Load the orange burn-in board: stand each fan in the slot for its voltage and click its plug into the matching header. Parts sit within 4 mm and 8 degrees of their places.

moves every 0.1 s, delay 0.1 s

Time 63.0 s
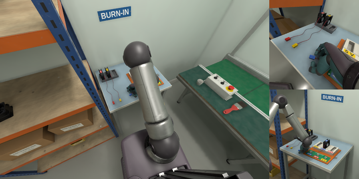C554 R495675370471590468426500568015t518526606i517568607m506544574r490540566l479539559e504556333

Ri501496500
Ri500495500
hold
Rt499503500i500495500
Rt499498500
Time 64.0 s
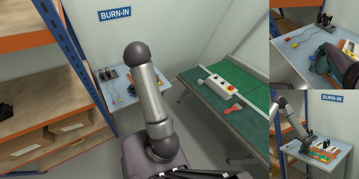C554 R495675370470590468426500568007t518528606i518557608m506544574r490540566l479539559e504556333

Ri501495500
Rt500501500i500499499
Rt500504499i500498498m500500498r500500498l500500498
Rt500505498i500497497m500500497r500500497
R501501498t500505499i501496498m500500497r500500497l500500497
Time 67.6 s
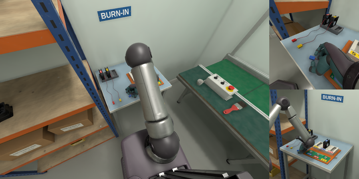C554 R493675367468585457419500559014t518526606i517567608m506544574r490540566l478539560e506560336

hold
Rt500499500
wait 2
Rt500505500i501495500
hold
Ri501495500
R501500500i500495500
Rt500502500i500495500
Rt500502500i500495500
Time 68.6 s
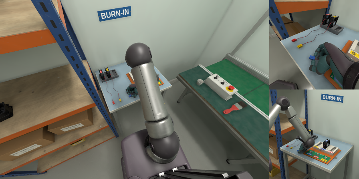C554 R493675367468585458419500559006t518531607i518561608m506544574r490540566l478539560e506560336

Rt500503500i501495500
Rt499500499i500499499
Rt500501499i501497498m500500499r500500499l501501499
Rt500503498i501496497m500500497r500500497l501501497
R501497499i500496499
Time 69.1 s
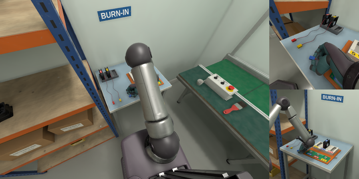C554 R493675367468585458419500559003t518532606i519557608m506544574r490540565l479539559e506560337

R501490499t500502499i500497499m500500497r500500497l500500497
R501483499m500500497r500500497
R501478499m500500497r500501498l500501498
R500478499
R500484499
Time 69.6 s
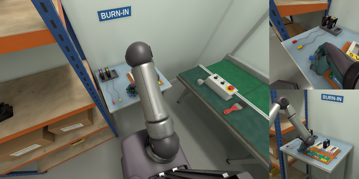C554 R494672367468585458419500559002t518533606i518557608m507544569r491540561l479540555e506557334

hold
hold
hold
hold
R502498501504498500500
R504497503509495500500t500502499i501496498m500500499r499500499
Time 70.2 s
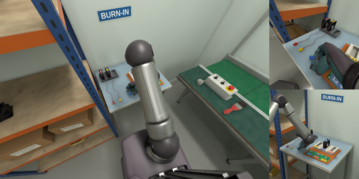C554 R493668367468585458419500559002t518533606i518557608m507544568r491541561l479540555e506554332

R506495506514492499500r499501499l500500499
R508493507518490499500m500500499
R509492508521488499500m500500499r500501499
R510492508523488499500
R510493508523488499500
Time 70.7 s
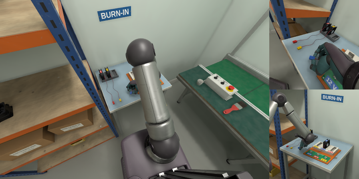C554 R496666370473592472413489548002t518534606i519557608m507544567r490542559l478541554e508552330

R510493508523488499500
R510493508523487499500
R510494508523487499500
R510494508523487499500
R510494509523488499500
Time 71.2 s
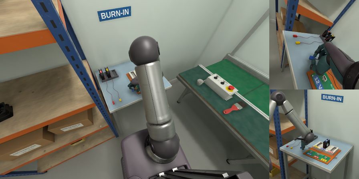C554 R500664374477597498406479528002t518534606i519557608m507544567r490542559l478541554e511549328

R510494508523488499500
R510495508523488499500
R510496508523487499500
R510497508523487499500
R511498508523487499500e505503505
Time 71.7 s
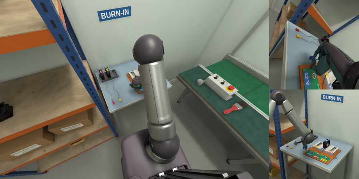C554 R503662379477594524403475505002t518534606i519557608m507544567r490542559l478541554e514548328

R511498509523488499500
R511499509523488499500
R511500509523488498500
R512500509523488499500
R511500509523487499500
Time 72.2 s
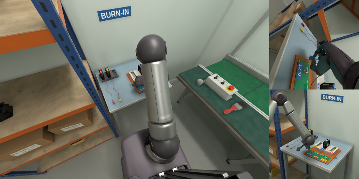C554 R507661383473584547404479482002t518534606i519557608m507544567r490542559l478541554e517549330

R511501509523487499500
R511501509523487499500
R511502509523488499500
R511503509522489499500
R509507507518491499500
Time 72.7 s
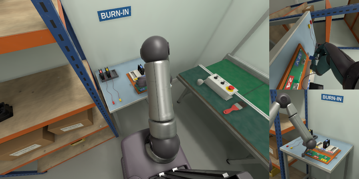C554 R511661388464567565409489461002t518534606i519557608m507544567r490542559l478541554e521553335

R507511505513493499500
R504510502508496499500
hold
R501502500502499500500
hold
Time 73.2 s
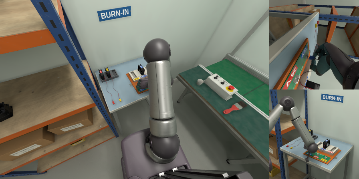C554 R513664390460558571412497453002t518534606i519557608m507544567r490542559l478541554e523557338

hold
hold
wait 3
R501501499498500500500
R501502499496501499500
R501503499
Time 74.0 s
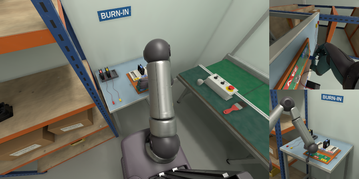C554 R513664390460558571412496453002t518534606i519557608m507544567r490542559l478541554e523557339

R500504498
R500504498499500500500
R500504499
R500503499499500501500
R501503499499500502500
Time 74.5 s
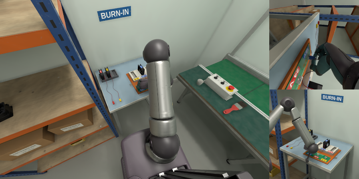C554 R513666390460560569412495453002t518534606i519558608m507544567r490542559l478541554e523558340

R501503499498501503500l500500499
R501503499t501503498i501495497m500501499r500500499
Rt501504498i501494497m500501498r500501498l500501498
R501502499500501501500m500500497r500501498
Rt502505498i501493497m500500498r500501498
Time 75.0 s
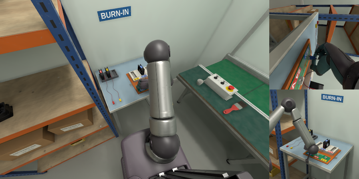C554 R513666390459560569411492454002t517534606i519558608m507545565r490543557l478541552e523559341

R501502499500501500500t502506497i501492496m500500498l500500499
Rm500501499
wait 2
Rt502512494i503486492m500500501r500500501l501500501
Rt504520488i505479486
R501503499499501501500t504524484i506476482l501500500
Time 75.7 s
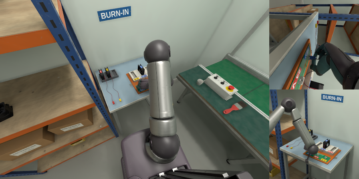C554 R513666390460560569411492455003t517534606i518558608m507545563r490543557l478541552e524559341

R501505499499502502500t504525483i506475481r500500499
R501507498499502503500m500500499
R502508498499502503500
R502509497498502503500
R502509497498502503500
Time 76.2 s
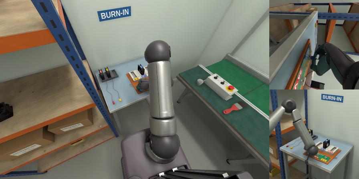C554 R513667390459560569411489457002t517535606i518558609m507545563r490543557l479541551e525560342

R503510497498502503500
R503509497
R503511497499500501500
R503510497499499501500
R502509498
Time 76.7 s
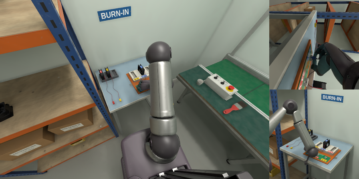C554 R514669389458559569410485458001t514536605i518559609m507545563r490543556l479541551e526562343

hold
R500505499500500498500
R500502500501500496500
R499501501
hold
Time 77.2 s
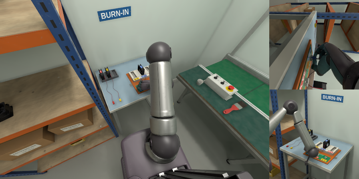C554 R513669389458560569411486457001t514536605i518559609m507545563r490543556l479541551e526562343

hold
hold
R499500501501499498500
R499498501502498497500
hold
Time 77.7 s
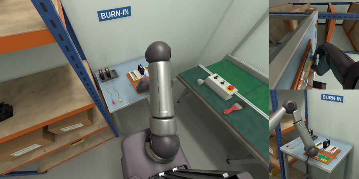C554 R513668389459560569411489456001t515536606i519558609m507545563r490543556l479541551e525561342

R499498501501499498500
hold
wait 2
R500500500t503513493i503485491
R500500499t499500500i500499500
Rt500498500i500502500
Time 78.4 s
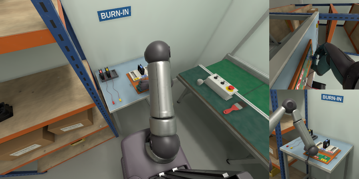C554 R513668389460560569411491456002t515535606i518558610m507545563r490543556l479541551e524561342

Rt500496500i500504500
R501500499t500490500i499511499m500499503r500499502l500499502
Rt500479504i498522500m500499507r500498504l500499504
R501498499t499480512i497526513m500498507r500499503l500499503
R501495498t500476517i498531515m500500506r500497504l501499505
R501487496t501476513i500519511m500500505r500498504
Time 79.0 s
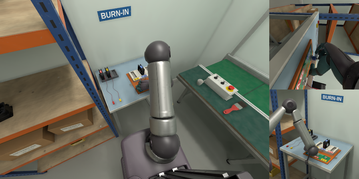C554 R514668389460560569411491456038t515513615i515587619m507543570r490541560l478540555e524560341

R502479494499501501500l500499504
R499470493496503502500t500492500i500502500r500500502l500500502
R494465493491507503500t500498500r500500502
R488466495487510504500
R483469496483513504500t500499500r500501501
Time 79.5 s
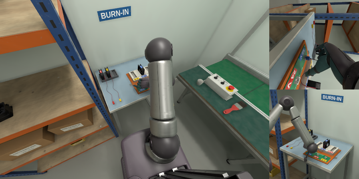C554 R513659387461563567409487460067t515491624i515602625m507544574r490539565l479539559e523552334

R481472498481515505500
R480473498481516506500
R479474499481516506500
R479475499481516506500
R478475500480516506500
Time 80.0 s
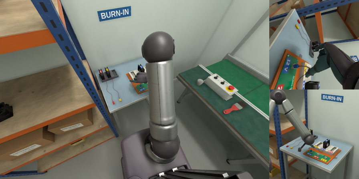C554 R506649386469576557405474483067t515491624i515603624m507544574r490540566l479539559e519543323

R478477501480516506500
R477478503480516506500
R476480505480516506500
R474482508480516506500
R472485510480516506500
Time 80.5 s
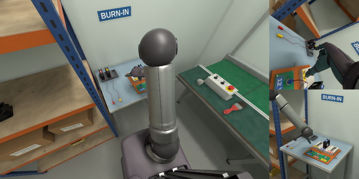C554 R497641387473587541407466512067t515491624i515603624m507544574r490540566l479539559e516537313

R470488513481516506500
R468492516481517506500
R465495520481517506500e482505502
R463499524480517506500e480509508
R460503527480516506500
